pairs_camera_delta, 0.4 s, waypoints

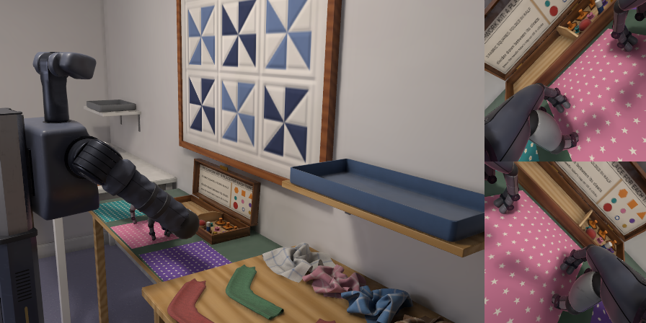R -316 283 1788, -1 97 23, 73 -15 67, 44, tips 15 17 125, 24 76 125, 6 76 125, -10 40 67, -21 39 60. L -420 247 1944, -2 97 23, -92 8 -39, 44, tips 15 -17 124, 24 -76 125, 7 -77 125, -10 -40 66, -22 -39 59. Base. Camera 705, 1 -97 -23

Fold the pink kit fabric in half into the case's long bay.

R: position x=+0 y=+2 z=+0 grip=-1 thumb thumb_x=+0 thumb_y=+0 thumb_z=+0 index index_x=+0 index_y=+0 index_z=+0 middle middle_x=+0 middle_y=+0 middle_z=+0 ring ring_x=+0 ring_y=+0 ring_z=+0 little little_x=+0 little_y=+0 little_z=+0 | L: position x=+0 y=+6 z=+2 thumb thumb_x=+0 thumb_y=+1 thumb_z=+0 index index_x=+0 index_y=-1 index_z=+0 middle middle_x=+0 middle_y=+0 middle_z=+0 ring ring_x=+0 ring_y=+0 ring_z=+0 little little_x=+0 little_y=+0 little_z=+0 | base forward=+0 left=+0 turn_left=+0.0
